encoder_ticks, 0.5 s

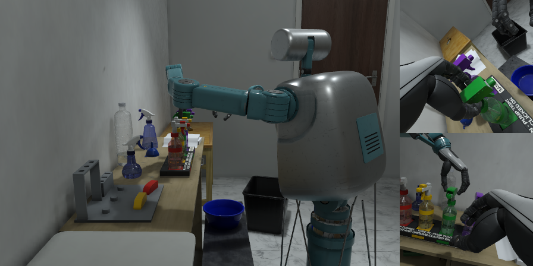R joints 68 32 -41 105 73 -55 27, 578 -28 950, -4 64 -77, 81 47 35, 32, tips 15 24 124, 21 70 125, 4 71 125. L joints 112 33 -83 71 99 -65 -12, 670 141 973, 2 -1 -100, -65 76 -2, 36, tips 15 -21 124, 24 -72 125, 7 -73 126. Torso joints 170. Base. Camera -521 1212 1225, 69 -69 -21, -71 -71 -2
2821,2417,1585,3244,2877,1420,2352,32,15,24,124,21,70,125,4,71,125,3328,2422,1105,2857,3174,1312,1917,36,15,-21,124,24,-72,125,7,-73,126,170,0,0,2048

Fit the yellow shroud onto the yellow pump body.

2821,2416,1585,3243,2876,1420,2352,32,15,23,124,21,70,125,4,71,125,3358,2430,1123,2828,3183,1268,1913,36,15,-21,124,24,-72,125,7,-72,126,170,0,0,2048
